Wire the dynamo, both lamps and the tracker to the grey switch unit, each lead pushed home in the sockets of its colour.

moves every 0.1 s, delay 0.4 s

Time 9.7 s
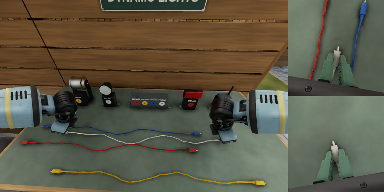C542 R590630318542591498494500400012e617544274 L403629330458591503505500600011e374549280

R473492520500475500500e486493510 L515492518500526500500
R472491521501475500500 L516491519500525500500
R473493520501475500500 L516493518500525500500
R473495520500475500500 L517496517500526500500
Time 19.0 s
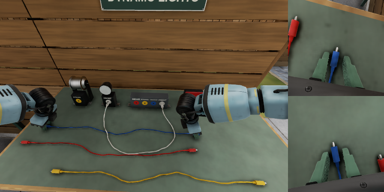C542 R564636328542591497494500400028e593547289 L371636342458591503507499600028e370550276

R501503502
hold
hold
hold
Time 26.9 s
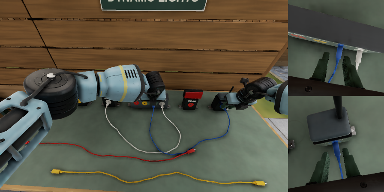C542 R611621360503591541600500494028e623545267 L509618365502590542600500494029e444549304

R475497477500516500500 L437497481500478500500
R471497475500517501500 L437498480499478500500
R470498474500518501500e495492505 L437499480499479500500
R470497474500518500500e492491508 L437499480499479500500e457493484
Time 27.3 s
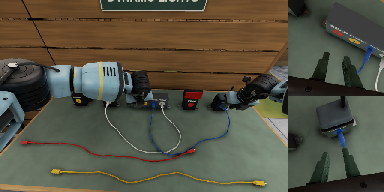C542 R606616353508591541598500482028e626541263 L488615358491591541598500521029e428543305

R470498473499518500500e491494510 L437500480499478500500
R469499473499518500500e489495512 L438500480500479501500
R469502472500517500500e487497514 L438502479499480501500
R468501473500516501500e485496515 L439500480500482500500
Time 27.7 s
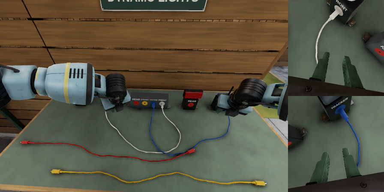C542 R593614342517591538591500458028e626538263 L461614350479591537586499550029e407540300

R468503472499515501500 L438503479499483500500
R468502472500515500500 L439503480500484500500
R468503472500514500500 L439503480500484500500
R468505472500514500500 L439504480500484500500
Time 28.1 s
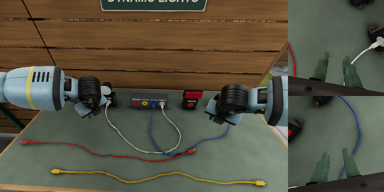C542 R580614331527591533577500436028e621536268 L434614342469591529567500574029e389538292

R469505472500514500500 L439504480500484501500
R470505474500513500500 L439504480499483501500e475505464
R473505476499513501500 L440504479499483500500e477505462
R479508481499511501500 L444505481500484500500e481506465
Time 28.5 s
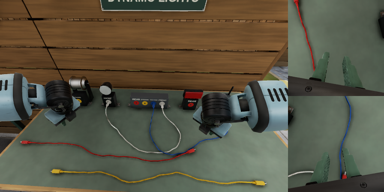C542 R566615319533591526562500421028e614535275 L407616333464591520547499588029e372541277

R485512485500510500500 L450506484500485500500
R494517491500508500500 L460512488500488500500
R502519498 L469519493500492501500
R505517501500502500500 L478521496500496501500
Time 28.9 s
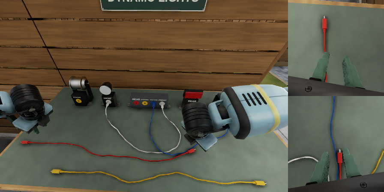C542 R553617309537591519545500411028e603538283 L381617324460591510524500597029e361544261

R505512501 L487517499500497500500
R503506501 L494511500
hold
hold
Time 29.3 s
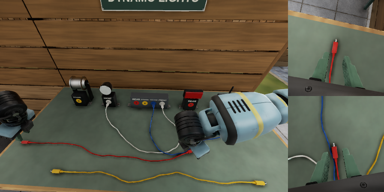C542 R551625306539591516537500407028e599542286 L365624320458591504509500600029e356547253

hold
hold
R507503503500502500494e504498498 L500501501
R515507505500503500500 L499502501
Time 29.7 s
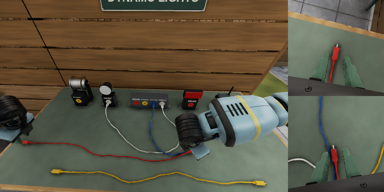C542 R552627306539591516536500407028e599544286 L362627320458591503507500600029e356548253

R520512505499504500500 L498503500
R520516503499503500500 L498505500500499500500
R515516503500502500500 L497507501
R508513503 L497508501500499501500
R502509503 L496509501
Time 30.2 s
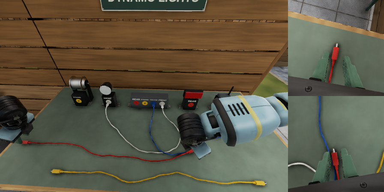C542 R556628307540591515534500406022e601544285 L362628320458591503507500600029e356548253

R499504504 L497509501500499500500
R496501507 L497509501
R493500507 L498509500
R490500502 L498507500
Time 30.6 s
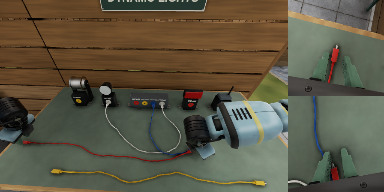C542 R562635308540591513531500405022e605548283 L361630320458591502506500600029e357548254

R487500498 L499505500
R485500495 L499504500
R484500494
R486500494 L500501500
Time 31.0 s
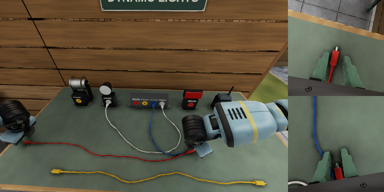C542 R560636311540591513531500405022e603549284 L360634320458591502505500600029e357549255

R488500495 L500501500
R492500496 L500502500
R496500498
hold
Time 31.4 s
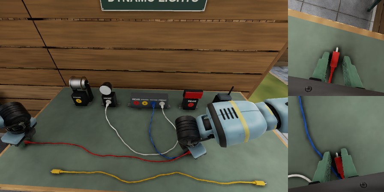C542 R554636309540591513531500405022e598550287 L359636320458591502505500600029e358550256

hold
R500500500500500500478 L500501500500500500472
hold
hold
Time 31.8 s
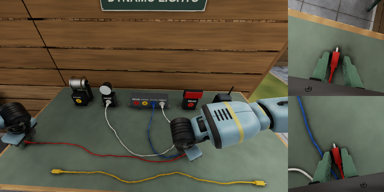C542 R551636308540591513531500405022e596550288 L359637320458591502505500600029e358550256

hold
hold
hold
hold
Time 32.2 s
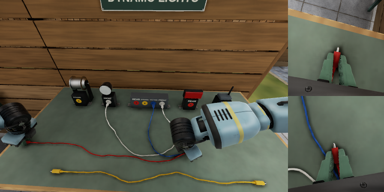C542 R551636308540591513531500405012e596550288 L359637320457590502505500600012e357550256

hold
R498494500 L502494501
R496487500 L505486501
R495478500e499484500 L511477502
R497474502500499500500 L518473503500502500500
R501478508500494500500 L527477508500509500500
R506488513499488500500 L534487511500517500500
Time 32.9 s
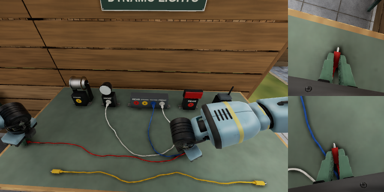C542 R551635307540591513531500405012e596550288 L360636320458591502505500600011e357550256

R511492519500483500500 L544491518500522500500
R514492523501481500500 L552492522500524500500
R515492525500481500500 L557493522500526501500
R515493526500481500500 L559494522500526500500
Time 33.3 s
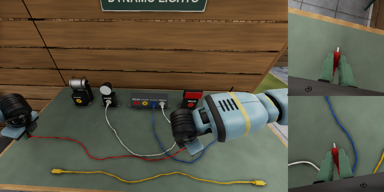C542 R550626309539591515535500406012e596544288 L367626322458591505511500599011e358548256

R515494526501481500500 L559495523500526500500
R515495525501480500500 L559495523501526500500e522494530
R515496526500481500500 L559496522501526500500e525493530
R515497526500482500500 L559497522500525500500
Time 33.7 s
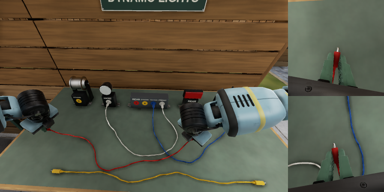C542 R555622318534591524558500419012e603540284 L389623330462590519544500590011e362546265

R514497526500482500500 L560498523500523500500
R515499525500483500500e508497493 L561500522500522500500
R515499525501483500500 L561499522500522500500
R515500525501483500500 L561499522500522499500
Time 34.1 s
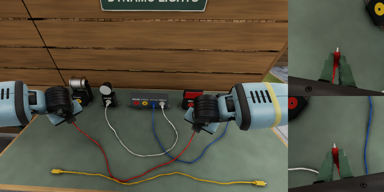C542 R562620329526591533579500438012e609538279 L414620340471590532575500566011e372544278

R515501525500484500500 L561500521500522499500e538500523
R515501525500484500500 L560501521501522500500e539500521
R514501523501485500500 L555501519501520500500e537502517
R512501519501487500500 L548501516500517500500
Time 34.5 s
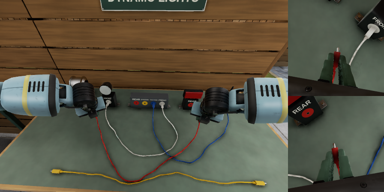C542 R568619340516591539592500461012e614537275 L441620349484590540593501537011e387544290

R508500514500491499500 L534500512500512499500
R504501508500494499500 L520502507500508499500
R501500504500497500500 L509500503
hold
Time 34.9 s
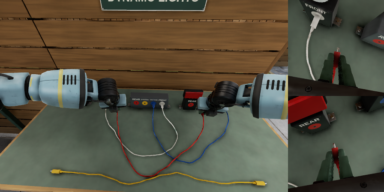C542 R575620350507591541599500483012e616539274 L466621358497590543600500506011e404544299

hold
L499500500
hold
hold
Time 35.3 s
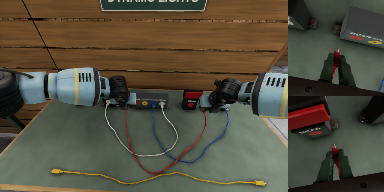C542 R577620355503591542600500493012e616540274 L477621361504590543600499493011e411546302

R495503501 L504503501
R489506503 L510507503500500501500
R483510506 L516511504
R481512508499500500500 L519513506499500501500
R482511509 L517512507
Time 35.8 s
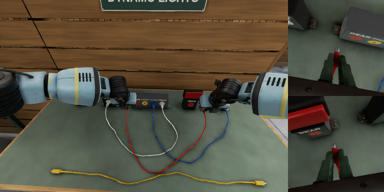C542 R577620355503591542600500493012e616540274 L477621361503590543600499493011e411546302

R486508509 L513508507
R492505508 L508505507
R496503508 L504503508
R499500509 L502500509
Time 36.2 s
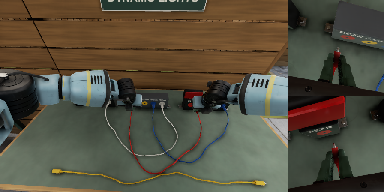C542 R570625357503591541600500493012e611542278 L484626363502591542600501493011e418549304

R500500510 L501500510
R500500510 L500500510
R500500509 L500500509
R501499509 L501499509
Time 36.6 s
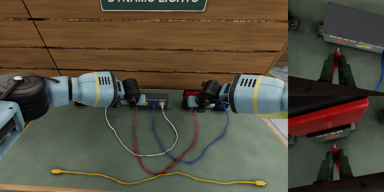C542 R567627361503591541600500493012e606544282 L487628367502591542600501493011e424551304

R501499511 L500499512
R501499513 L500500513
R500500514 L500500515
hold
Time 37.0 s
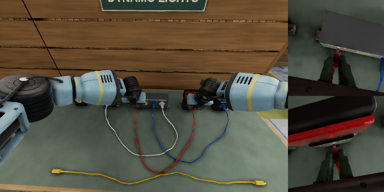C542 R567627365503591540600500493012e604545284 L487628370502591541600501493011e426552305

R500500511
hold
hold
R500500504 L499500505
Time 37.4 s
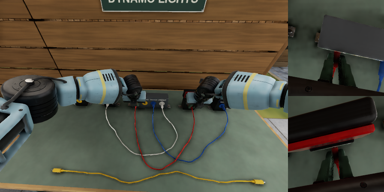C542 R568627368503592539600499493012e602546286 L487628373502592540600501493011e429553306

R499500499 L499500500
R499500498 L499500498
R499500498
hold
hold
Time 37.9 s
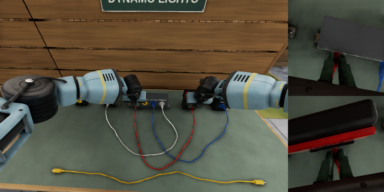C542 R568627367503592540600499493012e602546286 L487628372502591541600501493011e428553306

R500499499500500500500 B500500500
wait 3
R500500499500500500516 L499500499499500500517
hold
hold
R500499500
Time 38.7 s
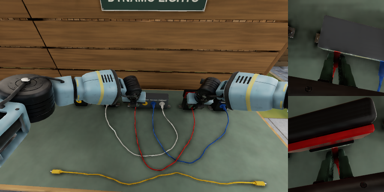C542 R567627366503591541600500493012e603546284 L487628371502591542600501493011e427553305

R500497499 L500497499
R499492496 L500491496
R500485491500499500500 L498483492
R502478482 L494475484
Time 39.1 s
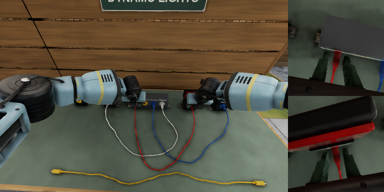C542 R567627366503591541600500493028e603546284 L487628371502591541600501493028e427553305

R506477476500504500500 L489473478500496500500
R509484473500513500500 L482482474500486500500
R512492469499521500500 L475492470500478500500
R515496464499525500500 L468497465500474500500
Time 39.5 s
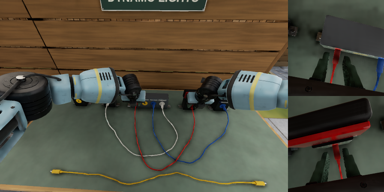C542 R567623364503591541600500493028e605543283 L487624369502591541600501493028e425550304

R517497459500526500500 L464497460500473500500
R518497457500526500500e515493485 L462497457499473500500
R518498456500526500500e513493486 L462498457499473500500
R518499456499526500500 L463499457499472501500
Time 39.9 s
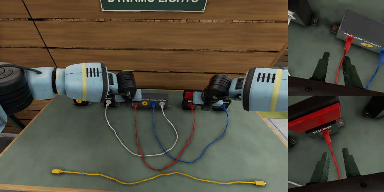C542 R571616353510591540597500477028e612538277 L479616359495591542599500511028e415543303

R517500456499526500500 L463501456499473501500
R518501455499525500500 L462501454500474500500e474498487
R519502451500525500500 L459503452500474500500e471499484
R520503446500526500500 L458504450499474500500
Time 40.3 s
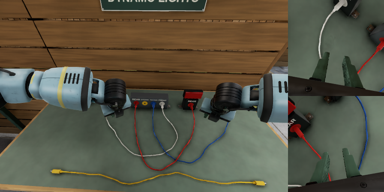C542 R578615334524591534581500442028e619535270 L463614341480591537587500549028e404541299

R521504444500526500500 L457505448499475501500
R521507443499526500500 L457507447499475501500
R520508445499525500500 L460507450499475500500
R517508452499524499500 L464508456499476500500e471507473
